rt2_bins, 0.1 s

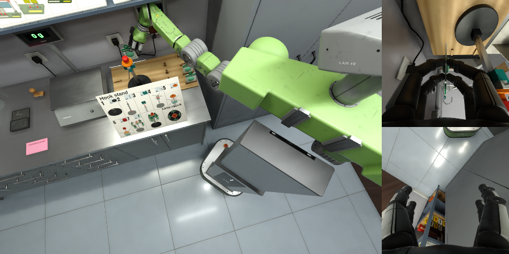R 579 -210 142, 0 0 -100, 0 100 0, 126, tips 18 -74 147, 18 74 147, -18 74 147, -18 -74 147. L 79 883 218, -43 37 -82, -67 -75 1, 0, tips 18 9 144, 18 -7 144, -18 -7 147, -18 9 146. Base. Camera -322 165 1032, 24 20 -95, 58 -81 -2

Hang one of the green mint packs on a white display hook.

0 128 128 128 128 128 128 0 128 128 128 128 128 128 128 128 128 128 128 128 127 127 128 130 127 130 255 128 122 125 128 137 123 128 136 123 128 120 123 128 128 128
